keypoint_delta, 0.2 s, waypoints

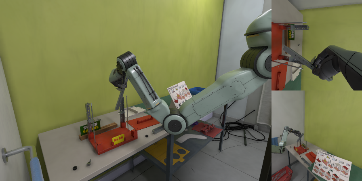R -78 171 837, 34 60 72, -89 -3 45, 0, tips 20 47 148, 31 64 150, 9 64 150, -13 51 67. Base. Camera 528, -1 24 97, 100 2 0

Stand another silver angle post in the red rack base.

R495564483546452501549454507t502516494i498491496m499492496r500499500 B500500500
